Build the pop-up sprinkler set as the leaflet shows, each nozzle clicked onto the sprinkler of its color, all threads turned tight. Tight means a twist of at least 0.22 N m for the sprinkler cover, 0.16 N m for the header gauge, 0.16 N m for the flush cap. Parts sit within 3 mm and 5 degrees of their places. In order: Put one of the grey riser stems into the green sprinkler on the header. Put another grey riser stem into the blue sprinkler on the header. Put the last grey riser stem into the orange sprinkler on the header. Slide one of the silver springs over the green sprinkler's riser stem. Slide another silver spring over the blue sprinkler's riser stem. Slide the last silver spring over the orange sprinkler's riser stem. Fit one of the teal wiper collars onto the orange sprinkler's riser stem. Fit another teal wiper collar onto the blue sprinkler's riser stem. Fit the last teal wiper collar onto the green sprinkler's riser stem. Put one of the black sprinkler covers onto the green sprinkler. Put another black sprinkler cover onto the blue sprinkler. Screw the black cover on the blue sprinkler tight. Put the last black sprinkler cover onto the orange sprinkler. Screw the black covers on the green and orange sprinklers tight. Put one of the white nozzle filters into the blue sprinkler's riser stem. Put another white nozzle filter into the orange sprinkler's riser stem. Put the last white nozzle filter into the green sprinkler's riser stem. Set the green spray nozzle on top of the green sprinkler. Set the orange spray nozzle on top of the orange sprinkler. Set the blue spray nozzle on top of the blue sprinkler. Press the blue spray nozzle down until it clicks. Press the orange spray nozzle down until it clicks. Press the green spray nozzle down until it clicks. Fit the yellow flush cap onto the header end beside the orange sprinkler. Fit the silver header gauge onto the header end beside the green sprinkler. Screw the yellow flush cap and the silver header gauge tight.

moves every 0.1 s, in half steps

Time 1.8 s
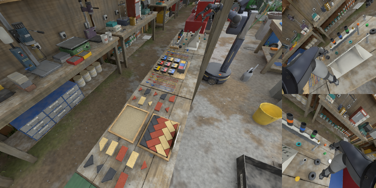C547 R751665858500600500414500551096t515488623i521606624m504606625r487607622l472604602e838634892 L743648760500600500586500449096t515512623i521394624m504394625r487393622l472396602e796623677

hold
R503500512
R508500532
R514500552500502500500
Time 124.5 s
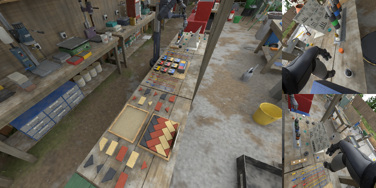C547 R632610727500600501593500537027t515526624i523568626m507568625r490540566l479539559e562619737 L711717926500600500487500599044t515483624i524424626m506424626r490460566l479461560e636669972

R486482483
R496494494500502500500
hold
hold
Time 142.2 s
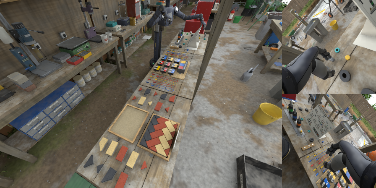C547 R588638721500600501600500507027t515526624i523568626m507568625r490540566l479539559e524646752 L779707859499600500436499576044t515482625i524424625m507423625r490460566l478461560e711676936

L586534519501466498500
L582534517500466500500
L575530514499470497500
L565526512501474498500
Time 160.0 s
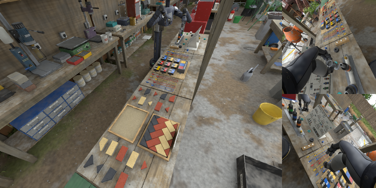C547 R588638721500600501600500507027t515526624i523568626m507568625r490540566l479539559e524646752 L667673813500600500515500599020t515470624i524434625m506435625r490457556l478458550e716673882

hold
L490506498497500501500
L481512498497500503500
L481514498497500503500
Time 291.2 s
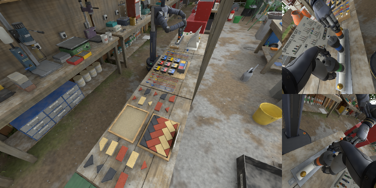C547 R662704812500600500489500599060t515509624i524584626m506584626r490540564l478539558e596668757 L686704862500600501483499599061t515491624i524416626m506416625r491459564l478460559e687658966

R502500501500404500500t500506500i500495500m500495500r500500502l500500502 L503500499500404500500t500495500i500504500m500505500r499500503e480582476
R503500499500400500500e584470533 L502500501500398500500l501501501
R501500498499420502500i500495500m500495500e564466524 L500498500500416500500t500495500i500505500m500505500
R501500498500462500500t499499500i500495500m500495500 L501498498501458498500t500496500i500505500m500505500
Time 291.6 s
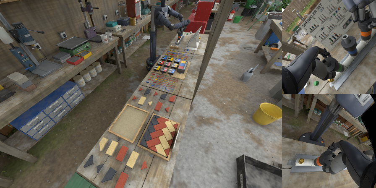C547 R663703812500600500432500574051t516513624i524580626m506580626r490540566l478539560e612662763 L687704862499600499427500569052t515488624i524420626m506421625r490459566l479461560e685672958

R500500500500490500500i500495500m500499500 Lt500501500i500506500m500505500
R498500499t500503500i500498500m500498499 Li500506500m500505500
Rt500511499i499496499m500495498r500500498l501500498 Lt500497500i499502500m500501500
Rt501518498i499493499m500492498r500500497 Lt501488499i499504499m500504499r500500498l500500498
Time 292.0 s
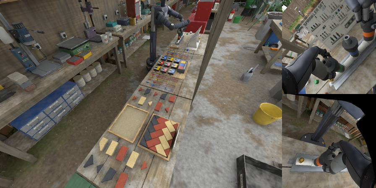C547 R663704812500600500431500573049t515515624i524578625m506578625r490540565l479539559e613662763 L687704862500600500426500568050t515488624i524424626m506423626r490459566l479461560e685673956

R500500500498508499500i499491498m500492498l501500497 L499502502500508500500t501481498i499506499m500506498r500500497
R498500499498546499500t501517497i499489498m500490498r500500497 L499502502500546500500t501481497i499508498m500508497l501500497
R498500499500584500500r500500497l501500498e434504461 L500502500502584501500t501481497i499510498m500509497r500500497
R500500500501598498500i499490499r500500497l500500498 L500502500500598500500m500510498r500500497l501499497e504440544
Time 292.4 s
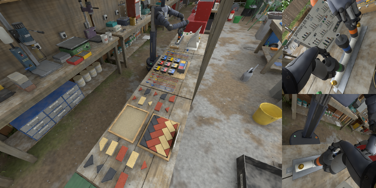C547 R662704812500600499467501595047t514515624i524577625m506578625r490540561l479539556e606662759 L687704862500600501461499592047t516486624i524423625m506423625r490460562l479461557e684668962

R501500498501596498500t503518497i499491499r500500497l500500498 L500502500500596500500e517424525
R501500498501592498500 L502500501499592502500t500482497r500500497l500500498e521438503
R501500498501590498500r500501497l500501498 L502500501499588502500l500500498
R499500497500588500500 L502502501500586500500r500499497l500500498
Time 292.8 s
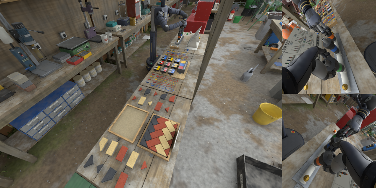C547 R663704812500600499535501594047t515516624i524578625m506578625r490541558l479540553e590662752 L687704862500600501528499596047t516485624i524423625m506423625r490460559l479460554e688657964

R499500497500590500500 L502502501500590500500
R499502497501592498500t502517498i499490499r499501499l500501498e452508494 L502500501499594502500r500499498l500499498
R498502499501594498500e465542510 L502500501500596500500
R500500500500598500500e483572528 L503502499500598500500
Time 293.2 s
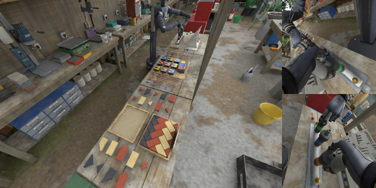C547 R662704812500600500587500549047t515516624i524578625m506578625r490542557l478541551e580665751 L687704862500600500584500555047t516485624i524423625m506423625r490459557l478459552e693658951

R500502500500602500500r500501499 L503502499502602501500t499483497r500499499l500499499e521492409
R501502498498604499500t502515498i499490499m500491498e531560538 L502500501502604501500t499484498i499510499m500509498e519482405
R501500498498576499500t501507499i499496499m500496499 L503500499500574500500t499493499i500504499m500504499
Rt499500500i500501500m500501500r500499501 Lt501500500i500499500m500499500r500501501l500501501
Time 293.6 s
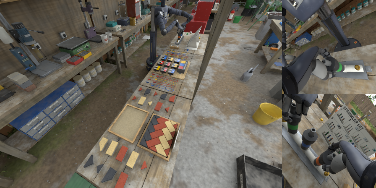C547 R663704812500600500599500489048t516515624i524578625m506578625r490542556l478541551e584678758 L687704862499600499600501497048t516485624i524422625m506422625r490458556l478459551e696656934

R500500500497474501500t499499500i500502500m500502500 L503500499501476498500t500502500i500498500m500499500
R498500499499424502500t499498500i500503500m500503500 L502500501503426499500t500503500i500498500m500498500
R498500499500402500500t500496500i500504500m500504500 L500500500500404500500t500504500i499497500m500497500e487500586
R500500500503402499500t500495500i500504500m500505500r500500502l500500502e487454475 L500500500500402500500t500504500i499495500m500495500r500500502l501500502
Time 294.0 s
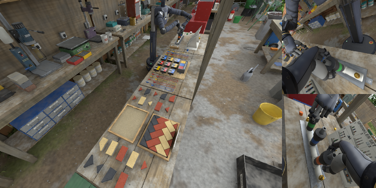C547 R662704812499600499590501543056t515512625i524583625m506582625r490541557l478541551e579672754 L687704862501600500587499549055t516489624i524418625m506419626r490459557l478460552e695657945

R502498501502402501500m500503500r500499504l500499503 L502500501500402500500t499503500r500500504l501502503
R503498499500402500500i500501500l501498506 L500500500500402500500i500498500m500498500r500501503l501501505
R502498501503404499500r500499506 L500500500498404499500r500499504
R500500500503410499500l500500503 L497500501497410501500r500500504l500500503
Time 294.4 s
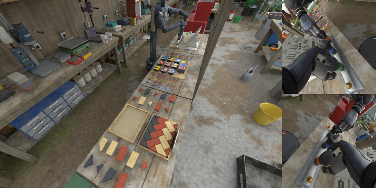C547 R663704812500600500539500592061t515509625i524585626m506585625r490540563l479539557e585667753 L687704862501600501532499595061t515491624i524415625m506415626r490459562l479461557e690655961

R500500500500412500500r500501503l500500502 L496498500497414501500e480508539
R500500500500410500500r500500502l500500502 L498498499500412500500l500500502e478542519
R500500500500408500500e576488526 L501500498500408500500r500500502e475576497
R500500500500406500500t500505500i499495500m501495500r500500501 L501502498500404500500t500495500i500505500m500505500e478582475
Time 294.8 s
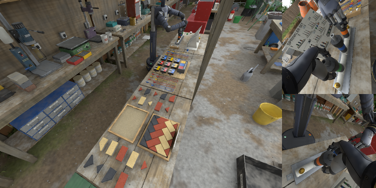C547 R662704812500600500471500596061t515509625i524584626m506585625r490540566l478539559e600667758 L687704862500600500466500594060t515491624i524416625m506416626r490460565l478461559e685663965

R500500500500400500500 L502500501500396500500
R500500500499418502500i500495500m500495500e566474530 L503498499501416498500t500495500i500505500m500505500
R500500500497460501500t500504500i500495500m500495500 L501500498501460498500t500496500i500505500m500505500
Rt500499500i500495500m500495500 Lt500501500i500505500m500505500
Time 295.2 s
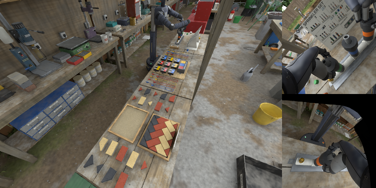C547 R662704812500600500431500573050t515514625i524578626m506579626r490540566l478539559e613662764 L687704862500600499427500568050t515487624i524422625m506422626r490459566l478461559e684673957

Rt500500499i500499500m500499500 L500500500i500505500m500506500
Rt500507499i500498499m500498499r500500499 Lt501494500i499502500m500503499r500500499
R501502498500526500500t501515498i500495499m500495498r500500497l500500498 L498502499502520501500t501485499i499505499m500505498r500500497l501500498
R500500500500568500500t501519498i499491499m500491498l501500497 L497502501502558501500t502478497i499508498m500508497
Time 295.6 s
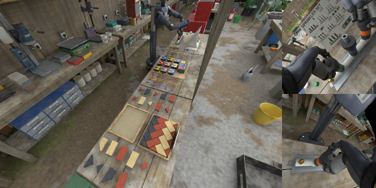C547 R663704812500600499443500582048t515515624i524578625m507579625r490540564l478539558e611663763 L687704862500600501436499577049t515486625i523423625m506423625r490459564l479461558e684673958

R500500500501596498500r500500497 L497502501500584500500t501480497r500500497l501499497
R500500500501606498500t501519497i499490499m499489498r500500497l501501498e411506458 L500500500500592500500t501480497i499510499m500510498r500500497
R500500500501608498500r500500497l501500498 L500500500499592502500i499511499l500500498
R501502498500606500500r500500497l500500498 L502500501499592502500t501481497r500500497l500500498
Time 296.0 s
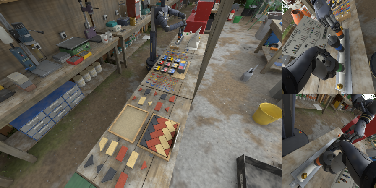C547 R662704812500600499519501598047t515516624i524577625m506578625r490540561l479540555e594664754 L687704862500600501499499600048t515485624i524422625m506423625r491459561l479460556e685665965

R501502498500604500500r500500497l500500498 L502500501500590500500
R501502498501600498500 L502502501498586499500t500481497m500511497r499500497l500499498
R501502498501598498500r500501498l500501498e452526500 L502502501500586500500
R501502498500600500500e470566524 L502500501502586501500r500499498l500499498
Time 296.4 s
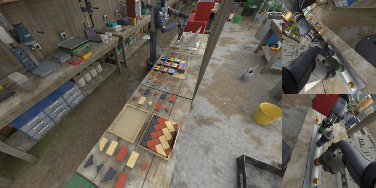C547 R662704812500600500581500558047t515516624i524577625m506578625r490541558l479541553e580666751 L687704862500600500560500580047t515485624i524422626m506423625r490460558l478459553e688664957

R501502498500604500500e495572535 L502500501500576500500t500488498i499507499m500507498
R499502497498606499500i498489498r499501499l500501499 L502500501500544500500t500497500i500502500m500502500r500500501l500500501
R499500497498594499500t501512498i499493499m500493498r500501499 L502500501502502501500t500501500i500499500m500499500
R501500498500554500500t500503500i500498500m500498500r501500500l500499500 L502500501503458499500t500502500i500498500m500498500
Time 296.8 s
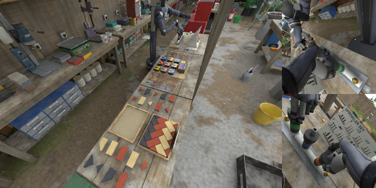C547 R663704813500600500600500491048t516516624i524578625m506578625r490542557l478542552e583679759 L687704862499600500575500567051t515486625i525420626m506421626r490459559l478459554e691664950

R501500498500502500500t499499500i500501500m500501500r500499501l500499501 L502502501501428498500t500494500i499504500m500504499r500501507l501502506
R499500497499448502500t499498500i500503500m500503500 L499500502500416500500t500487498i499508499m500508498r500500505l501501504
R499502497499410502500t499497500i500504500m500504500 L498498499500426500500t501480497i499511499m500511498r500499500l501500500
R500500500500396500500t499495500i500505500m500505500r500500501e480446467 L498498499500458500500t502480496i499511498r500500497
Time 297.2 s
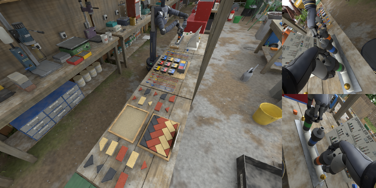C547 R662704812499600499594501534055t515512624i524582626m506582626r490540558l478541553e580675756 L687704862500600500529500596047t514485624i524422626m506423625r490459562l479460556e687664961

R500500500501396498500i500504500r500500502l500500503e503432469 Lr500500497
R501498498503400499500m500502500r500501504e524444480 Lr500500497l500500498
R501496498502402501500r500500504l500499502 Ll500500498
R502498501502398501500i499500500l500500502 Lt503480497r500499497l500499498
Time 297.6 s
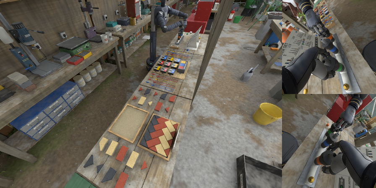C547 R662704812499600499544501590061t515509624i524585626m506585626r490541562l478540555e584665752 L687704862500600500527500596047t514485624i524422625m506423626r490459559l479460554e686663962

R502498501502394501500r500500502
R500498500502394501500r500500502l501500502 Ll500499498
R500500500500394500500t500503500i500497500m500496500r500500503l501499503 Lr499499499
R499500502500392500500t500505500i500495500m500495500 L498498499
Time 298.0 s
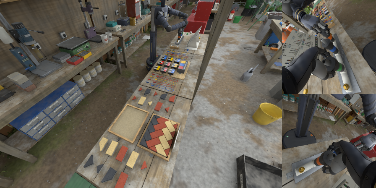C547 R663704812500600500465500594058t515510624i524583626m506583626r490541565l479540558e602666758 L687704862500600500527500596047t514485624i524422625m506423626r490458557l478459552e686663962

R499500502500398500500t500505500m500495500e582476537
R500500500500434500500t500504500i500495500m500495500 Lt504479497r500499499
R501498498498476499500t500499500i500495500m500494500
R498500499498496499500i500495500m500499500
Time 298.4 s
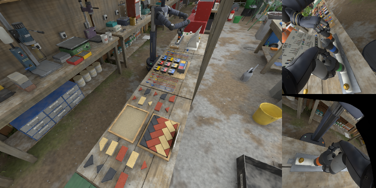C547 R663704812500600500431500573051t515512624i524578626m506578626r490541566l479539559e613662764 L687704862500600500527500596047t515485625i524422625m506423626r490457556l478459551e687664962

Rt500505500i500498500m500497499
R499500497500506500500t501514499i500495499m500494498r500500497l500500498 L498500499500502500500
R499500497500542500500t501520497i499491498m500491497 L498500499500530500500
R499502497498582499500r500500497l501500497e438504463 L498500499500560500500
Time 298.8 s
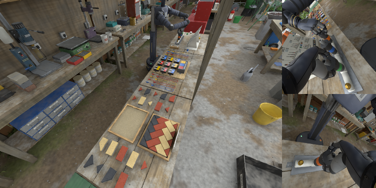C547 R663704812500600499449500586047t514515624i524577625m506577625r490541563l479539557e610663762 L687704862500600500542500591047t516484625i524422625m506423626r490457556l478459551e687664961

R497502497500602500500t502519497i499489499m500489498r500500497 L498500499500570500500
R499500497501608498500m500489498l501501498 L498500499500570500500
R498500499501608498500r500500497l500501498 L497500501500570500500
R498502499500608500500i499489498l500500498 L497500501500568500500
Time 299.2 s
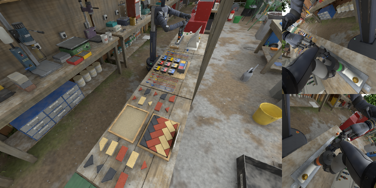C547 R663704812500600499526501596047t514515624i524577626m506577625r490541560l479540555e592664754 L687704862500600500582500557047t516484625i524422625m506423626r490457556l478459551e691665950

R499502497500604500500r500500497l500500498 L499500502500566500500
R496502498501600498500e441502489 L499498502500564500500
R496502500499600497500t503519497r500501498l500501498e456540509 L499500502502564501500t501480496m500509497
R497502501498602499500e477570527 L499500502502564501500
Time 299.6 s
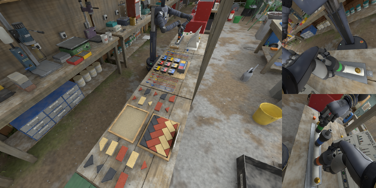C547 R663704812500600499586501551047t514516624i524578625m506577625r491541557l479541552e580667752 L687705861500600500599500510047t516484625i524422625m506423626r490457556l478459551e694664937

R498502499500604500500 L499498502501548498500
R498502499500606500500t503517497r499501499 L501498503
R497500501498580499500t501508499i499495499m500495499 L501498503500504500500
R499500502498536499500t499500500i499500500m500501500r500499500
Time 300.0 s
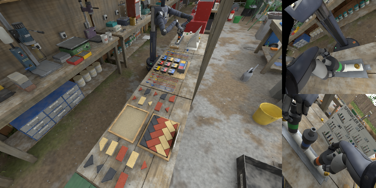C547 R663704812500600500599500490048t515515624i524578625m506577626r490542557l478541552e583678758 L687705861500600500600500495047t516484625i524421625m506422625r490457556l478459551e694663932

R499500502500480500500t499499500i500502500m500502500r501499501
R497500501499432502500t500498500i500503500m500503500
R498500499500406500500t500497500i501504500m500504500
R499500502500400500500t500495500i500505500m500505500r500500502l500499502
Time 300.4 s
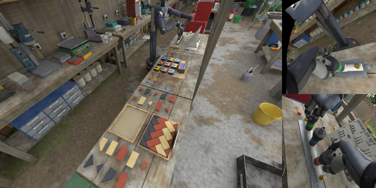C547 R662705812499600499591501540055t515512624i524582625m506582626r491541558l479541552e579673755 L687705861500600500600500495047t516484625i524421625m506422625r490457556l478459551e694663932

R499498502500400500500m500504500r500498503l500499503
R502498501503400499500t500498500i499501500m500502500r499499505e529490500
R502498501503400499500t500506500i500495500m500495500r499500507l501499506
R502498501500398500500t500506500i500495500
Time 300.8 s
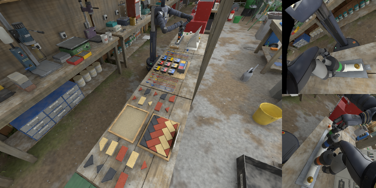C547 R662704812500600499539501592055t515512625i524582625m506582626r490540564l479539557e585670754 L687704861500600500600500495047t516484625i524421625m506422625r490457556l478459551e694663932

R501498503500416500500i500495500m500495500
R499500502502456501500t500504500i499500500m500500499l500500501
Rt500499500i500499500m500499500
Rt500507499i500497500m500496499r500500499 Lt500481497m500510498
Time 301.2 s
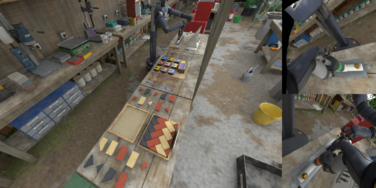C547 R663704812500600500510500599051t515514625i524581625m506581625r490540566l479539559e593670756 L687704861500600500600500495047t516484625i524421625m506422625r490457556l478459551e694663932

R499498502498500499500t501513498i500493499m500492498r500500497l500500498
Rt501518497i499491499m500490498l501500497
Rr500500497
Rt501519497i499491499m500489498r500500497l501501497
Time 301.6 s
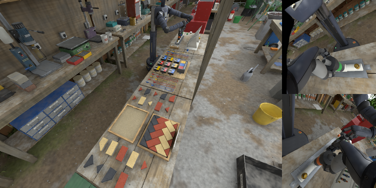C547 R663704812500600500510500599048t515516624i524579625m506579625r490540563l479539557e593670756 L687704861500600500600500495047t515484625i524421625m506422625r490457556l478459551e694663932

Rr500500497
Rr500500497l500500498
Rr500500497l500500498
hold
Rr500501497l500501498
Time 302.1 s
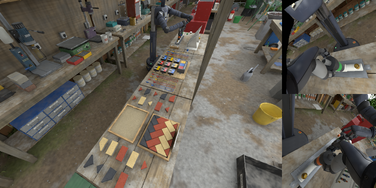C547 R663704812500600500510500599047t515516624i524578625m506579625r490540559l479540553e593670756 L687704861500600500600500495047t515484625i524421625m506422626r490457556l478459551e694663932

hold
R500498500500504500500 Lt501485497i499509499m500508498
R500498500500528500500r500501499l500501499 Lt500494500i500503500m500503500
R500498500500554500500 L499498502500494500500t500501500i500499500m500499500
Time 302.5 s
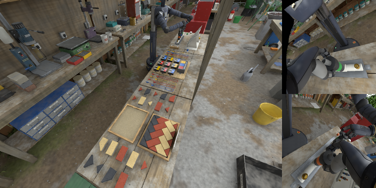C547 R663704812500600499519501598047t515516624i524578625m506579625r490541557l479541552e591670756 L687704862500600500600500495048t515484625i524421625m505422626r490457556l478459551e694663932

R499498502500568500500 L499498502500458500500t500502500i500498500m500498500e498500539
R499498502500570500500i499491499r499502499 L499500502500416500500t500503500i500497500m500497500
R500498500501570498500 L501500503500394500500t501503500i500496500m500496500
R500498500501570498500 L502500501500390500500t500496500i500504500m501504500r500502510l501502508
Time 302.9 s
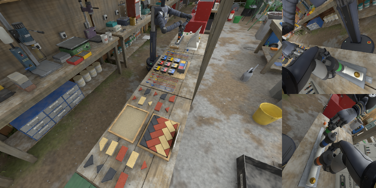C547 R662704812500600500565500576047t515516624i524578625m507579625r490543556l478541551e582670753 L687704862500600501589499546055t515488625i524417625m505419626r490457556l478459551e692664945

R500498500500570500500 L500500500498390499500e474494591
R500498500500568500500 L499498497498394499500m501502500
R501498498500568500500 L501498498497430501500i499501500m500502499
R502498496500570500500t506519497 Lt503490498i499504499m500505498r500500499l500500499
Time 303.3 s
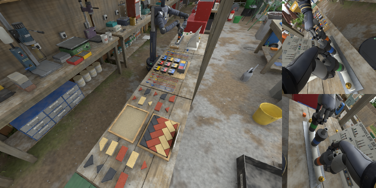C547 R662704813500600500594500534047t510517624i525577625m507580626r490543556l478541551e579672754 L687704862500600501538500593050t513485625i524420626m507421626r490459566l479461559e687663961

R502498495498572499500t509519497m498488497 Lt503483497i499507499m499509498r500500497l500500497
R501498492498570499500t512519497m498487497 L499498497t504480497i499509499m500510498
R499498502500546500500 Lr500500497l501499497
Rt515519497i497491499m499491498 Lt502479496i499509499m500508498r500500497
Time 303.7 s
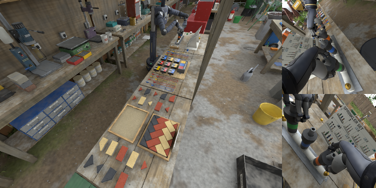C547 R663704811501600500599499490045t507517624i525578625m506576625r490543556l478541551e584678758 L687704862500600500536500593047t515484625i524422625m506423625r490459563l479460556e687663961

Ll501499498
R498498505t518519497m500493499 Lr500500497l500500498
Rt514515498i498492499m500495499 L498498499498502499500
Rt504506500i500497500m500499500 L498498499498520499500t502480496r500499497l500500498
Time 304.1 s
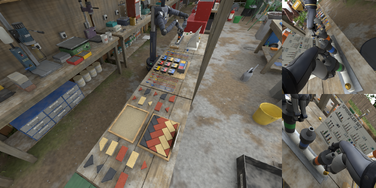C547 R663704811501600499599499488044t509517624i524578625m506575625r490543556l478541551e584678758 L687705862500600500537500593047t515484624i524422625m506423625r490459559l479460554e687663961

Rt498499500i501500500m500501500 L498498499500542500500
Rt499498500i501502500m500502500 L498498499500558500500
Rt500497500i500503500m500503500 L497498501500566500500t499480496r500499498l500499499
Rt501496500i500504500m500504500 L497498501500568500500
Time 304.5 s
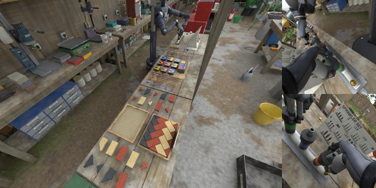C547 R663704812500600499599499488050t506514624i524581626m505578625r490543556l478541551e584678758 L687705862500600500570500572047t517484624i524421625m506423625r490458557l478459552e690664953

Rt505493500i500505500m500507500r500499502l501498502 L497498501500570500500
Rt506495500i500502500m501507500r500498506l501498506 L497498501500570500500
Rt506497500m501504500r500499504 L497498503502570501500t494481496r499499499l500499499e515490439
Rt504500500m501500500r500497504l500499503 L498500504502570501500
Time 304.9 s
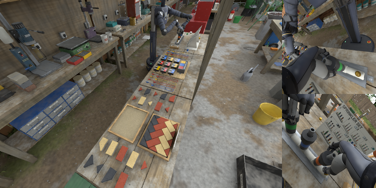C547 R663704812500600499599500488061t512509624i524584626m506585625r490541561l479539556e584678758 L687704861500600500596500528047t522483624i523420625m504423625r490458556l478458551e693664940

Rm500499500r500498504l500500502 L498498504500568500500t489481496
Rl500500502 L501498498501546498500
Lt485482496i500509499m502509498
Rr500501501l500500502
